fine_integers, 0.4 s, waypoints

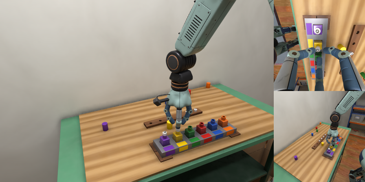R 377 87 969, 1 0 -100, 88 -48 1, 25, tips 0 -20 146, 18 10 146, -18 10 146. Base. Camera -115 401 1376, 87 -27 -42, -33 -94 -6
37655,8663,96899,26983,15933,120,2511,0,-2032,14596,1784,1033,14605,-1796,1034,14611,0,0,0

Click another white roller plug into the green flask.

45354,5775,98965,26992,15931,87,2795,0,-2201,14641,1865,1091,14610,-1903,1117,14618,-1,14,0
